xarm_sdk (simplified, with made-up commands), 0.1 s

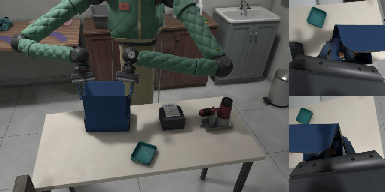R 684 -173 200, 56 19 -81, 32 -95 0, 41. L 659 22 199, 58 -9 -81, -15 -99 -1, 42. Base. Camera 1678 204 964, -80 -7 -60, -9 100 0
right.set_servo_cartesian([683.8, -173.2, 199.8, -179.7, -36.1, 18.7])
right.set_gripper_position(319)
left.set_servo_cartesian([658.6, 22.3, 199.2, -179.5, -36.1, -9.2])
left.set_gripper_position(323)
base.move(0.0, 0.0, 0.0)

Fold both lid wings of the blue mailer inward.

right.set_servo_cartesian([677.7, -167.6, 199.1, -179.7, -37.7, 27.7])
right.set_gripper_position(373)
left.set_servo_cartesian([654.8, 17.5, 198.8, -179.6, -37.6, -18.7])
left.set_gripper_position(377)
